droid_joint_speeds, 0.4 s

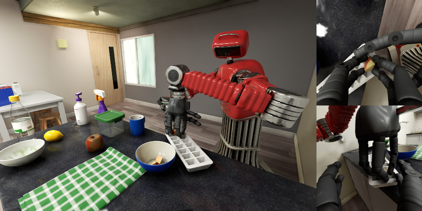R joints 84 -21 -75 54 133 -41 22, 446 434 62, -34 94 -10, 94 33 -13, 126, tips 18 -74 147, 18 74 147, -18 74 147, -18 -74 147. L joints 90 82 -57 110 -87 105 -85, 471 466 43, 0 0 -100, -39 -92 0, 10, tips 19 15 147, 18 -11 147, -18 -18 147, -18 14 147. Torso joints 170. Camera 487 1031 335, 10 -95 -30, -99 -10 -3

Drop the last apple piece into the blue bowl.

[0.00, 0.00, 0.00, 0.00, 0.00, 0.00, 0.00, 0.00, 0.000, 0.000, 0.000, 0.000, 0.000, 0.000, 0.000, 0.000, 0.000, 0.000, 0.000, 0.000, 0.00, 0.00, 0.00, 0.00, 0.00, 0.00, 0.00, 0.97, 0.000, -0.007, -0.002, 0.000, 0.006, -0.002, 0.000, 0.005, -0.001, 0.000, -0.006, -0.001, 0.000]
